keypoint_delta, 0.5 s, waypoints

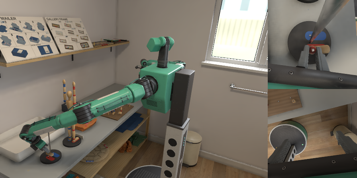R 128 647 1993, 0 100 0, 49 0 87, 110. L -515 854 1092, 30 88 38, 79 0 -62, 16. Base. Camera 927, 2 34 94, 100 -6 0

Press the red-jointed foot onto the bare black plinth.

R500500500500500500500500500 L497514503492500506519500487
